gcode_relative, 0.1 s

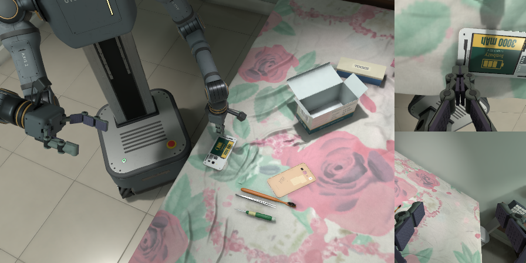R 634 -59 560, 63 76 -13, 71 -50 50, 106. L 366 297 29, 0 0 -100, 77 -64 0, 0. Camera 1153 74 1204, -57 10 -82, 32 94 -11

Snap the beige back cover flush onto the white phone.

T2 G91 G1 X0.0 Y0.0 Z0.0 A-0.1 B-0.2 C12.9 S1.2
